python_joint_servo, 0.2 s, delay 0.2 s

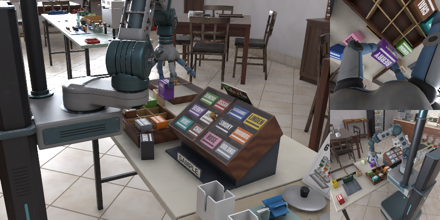R joints 47 -97 28 98 2 54 -40, 441 188 172, 2 -1 -100, 2 100 0, 59, tips 0 -40 158, 126 0 136, 0 39 157, -126 0 136. Torso joints 586. Base. Camera -165 -1065 594, 40 84 -37, 90 -43 1
arm.servo_j([0.826, -1.701, 0.487, 1.709, 0.030, 0.937, -0.703])
arm.gripper.move(0.059)
arm.move_thumb(0.000, -0.040, 0.158)
arm.move_index(0.126, 0.000, 0.136)
arm.move_middle(0.000, 0.039, 0.157)
arm.move_ring(-0.126, 0.000, 0.136)
torso.move(0.586)
base.move(0.000, 0.000, 0.000)

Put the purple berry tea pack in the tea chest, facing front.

arm.servo_j([0.719, -1.872, 0.453, 1.762, 0.016, 0.929, -0.430])
arm.gripper.move(0.044)
arm.move_thumb(0.000, -0.035, 0.157)
arm.move_middle(0.000, 0.031, 0.155)
